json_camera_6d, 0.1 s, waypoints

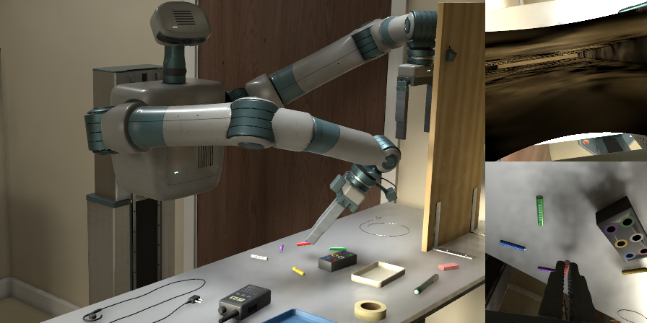R 166 180 1927, -61 77 20, -5 22 -97, 7. L 428 -76 2004, -2 98 21, -66 15 -74, 128. Camera 629, 2 -98 -21
{"right": {"position": [0.166, 0.180, 1.927], "rotation": [0.794, 0.601, 0.094, -0.051, 0.219, -0.974], "gripper": 0.007}, "left": {"position": [0.428, -0.076, 2.004], "rotation": [0.751, 0.157, -0.642, -0.660, 0.147, -0.737], "gripper": 0.128}}

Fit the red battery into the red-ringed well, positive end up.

{"right": {"position": [0.170, 0.152, 1.898], "rotation": [0.958, 0.276, 0.075, 0.003, 0.252, -0.968], "gripper": 0.000}, "left": {"position": [0.428, -0.076, 2.004], "rotation": [0.751, 0.155, -0.642, -0.660, 0.148, -0.736], "gripper": 0.128}}
